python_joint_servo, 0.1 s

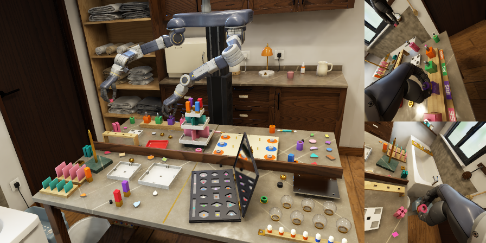R joints 51 76 -84 72 47 -62 47, 647 -355 221, 4 -2 -100, 94 -34 5, 18, tips 15 27 125, 24 59 126, 6 61 126, -10 43 56, -22 42 51. L joints 15 79 -118 85 52 -27 39, 463 -65 88, 2 -1 -100, -54 84 -2, 16, tips 16 -32 124, 23 -61 125, 6 -64 125, -10 -43 55, -22 -42 51. Torso joints 715. Base. Camera 1787 873 752, -77 -50 -40, -51 86 -9
right.servo_j([0.889, 1.329, -1.461, 1.258, 0.823, -1.083, 0.814])
right.gripper.move(0.018)
right.move_thumb(0.015, 0.027, 0.125)
right.move_index(0.024, 0.059, 0.126)
right.move_middle(0.006, 0.061, 0.126)
right.move_ring(-0.010, 0.043, 0.056)
right.move_little(-0.022, 0.042, 0.051)
left.servo_j([0.264, 1.370, -2.066, 1.491, 0.915, -0.471, 0.675])
left.gripper.move(0.016)
left.move_thumb(0.016, -0.032, 0.124)
left.move_index(0.023, -0.061, 0.125)
left.move_middle(0.006, -0.064, 0.125)
left.move_ring(-0.010, -0.043, 0.055)
left.move_little(-0.022, -0.042, 0.051)
torso.move(0.715)
base.move(0.000, 0.000, 0.000)

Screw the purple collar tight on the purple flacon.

right.servo_j([0.889, 1.330, -1.461, 1.259, 0.823, -1.084, 0.815])
right.gripper.move(0.002)
right.move_thumb(0.016, 0.040, 0.121)
right.move_index(0.023, 0.054, 0.124)
right.move_middle(0.006, 0.052, 0.122)
right.move_ring(-0.010, 0.042, 0.056)
left.servo_j([0.239, 1.422, -2.119, 1.458, 1.054, -0.382, 0.564])
left.gripper.move(0.001)
left.move_thumb(0.016, -0.047, 0.119)
left.move_index(0.022, -0.054, 0.123)
left.move_middle(0.006, -0.057, 0.122)
